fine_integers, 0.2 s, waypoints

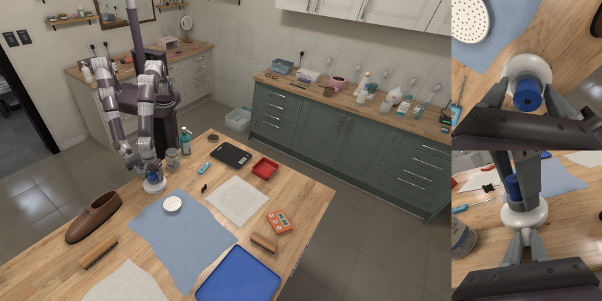R 458 247 27, 35 79 -50, 91 -40 0, 21. L 493 325 72, 0 -1 -100, 9 -100 1, 74. Base. Camera 1187 881 960, -74 -19 -65, -28 96 3
45833,24704,2735,-19557,-12719,-11237,2064,49326,32471,7152,31319,1381,-5,7408,0,0,0

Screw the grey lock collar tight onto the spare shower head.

45847,24706,2722,-19528,-12702,-11276,0,49346,32511,7125,30956,-4889,-39,3408,18,-2,0
